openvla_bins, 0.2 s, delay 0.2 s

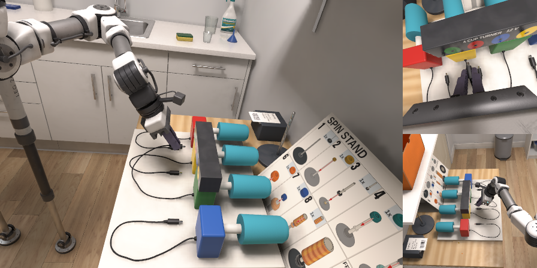R -74 28 713, 42 72 55, 7 58 -81, 11. Camera 553, 13 -81 -57

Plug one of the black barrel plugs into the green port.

131 125 129 128 128 128 0
